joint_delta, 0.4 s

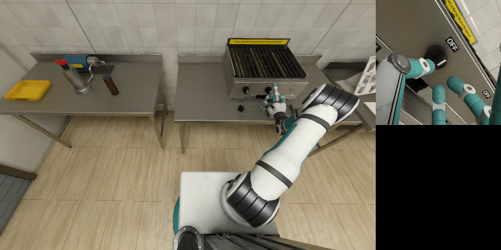R joints 44 59 99 -45 -74 105, 681 -362 124, 100 -2 0, -2 -100 0, 25, tips 0 -21 146, 102 -33 137, 11 17 146, -11 17 146, -101 -33 139. Torso joints 630. Base. Camera 12 185 803, 54 1 -84, 1 -100 0

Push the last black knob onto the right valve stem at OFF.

R506495510495494498502t500499500i510496492m501501500r499501500l488496490 B500500500
